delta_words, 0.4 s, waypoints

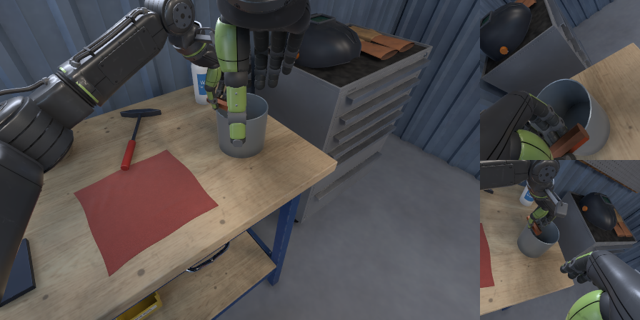R 7 152 255, 0 100 0, 15 0 99, 96, tips 15 -12 123, 21 106 124, 4 106 125, -13 107 122, -28 104 102. L -45 317 536, -5 100 -7, -69 -8 -72, 18, tips 16 -29 124, 21 -63 125, 5 -62 125, -13 -58 122, -28 -59 109. Camera 499, 0 69 73, 100 0 0

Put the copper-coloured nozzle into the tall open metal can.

R right 1 tipaway 0 L right 55 away 43 ccw 2 tipleft 1 close 15t499484495i499510497m499505498r501504498l500500500
